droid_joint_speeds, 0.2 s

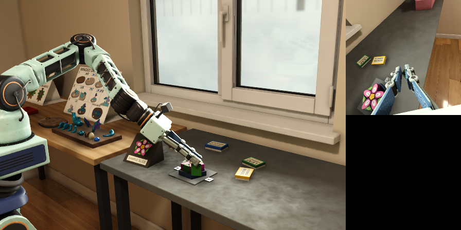R joints -15 73 -73 129 144 46 94, 402 -436 918, 39 -66 -64, -86 -52 0, 12. Torso joints 367. Base. Camera -397 -1093 1343, 71 66 -27, 67 -74 -4

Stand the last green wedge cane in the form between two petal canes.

[0.08, 0.02, -0.12, 0.02, -0.12, 0.65, -0.40, 1.00, 0.006, 0.000, 0.000, 0.00]
